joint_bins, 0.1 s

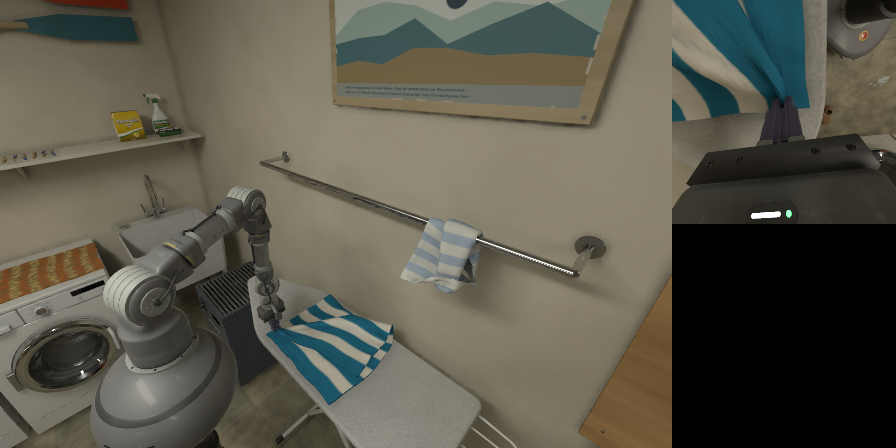R joints 28 70 2 111 41 -4 -114, 381 -175 911, 2 -3 -100, -71 71 -3, 4. Torso joints 399. Camera -493 -482 1831, 89 5 -46, 3 -100 -3

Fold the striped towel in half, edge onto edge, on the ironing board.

129 129 130 129 129 126 126 41 128
